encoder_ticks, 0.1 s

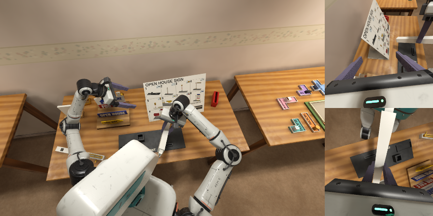R joints 99 18 -78 86 -66 101 68, 407 -15 184, -22 16 -96, -7 98 18, 29. L joints 58 53 -12 111 -92 99 1, 493 249 267, 50 -50 -71, -69 -72 3, 128. Torso joints 192. Base. Camera 95 -98 1008, 47 17 -87, 37 -93 2
3178,2255,1161,3024,1295,3195,2820,29,2702,2652,1911,3316,1006,3170,2057,128,192,0,0,2048

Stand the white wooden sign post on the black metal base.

3183,2205,1165,2958,1357,3184,2967,0,2702,2652,1912,3316,1006,3170,2057,128,192,0,0,2048
